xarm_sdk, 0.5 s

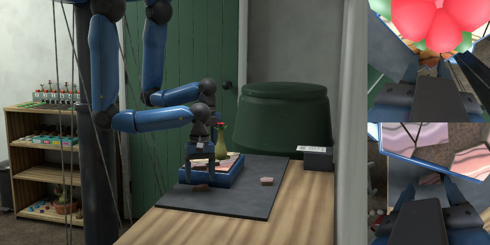R 367 -147 59, 0 0 -100, 88 48 0, 70. L 317 122 113, 0 0 -100, -75 -67 0, 44. Base. Camera 782 -1490 546, -32 92 -20, 94 33 -1
right.set_servo_cartesian([366.8, -147.4, 58.9, 179.9, 0.0, 118.5])
right.set_gripper_position(632)
left.set_servo_cartesian([316.7, 122.0, 113.0, -179.9, 0.1, -48.2])
left.set_gripper_position(396)
base.move(0.0, 0.0, 0.0)

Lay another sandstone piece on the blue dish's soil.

right.set_servo_cartesian([366.6, -147.3, 59.1, 179.9, 0.0, 118.5])
left.set_servo_cartesian([318.0, 113.2, 107.4, -180.3, -0.2, -56.1])
left.set_gripper_position(308)
base.move(0.0, -0.1, 0.0)
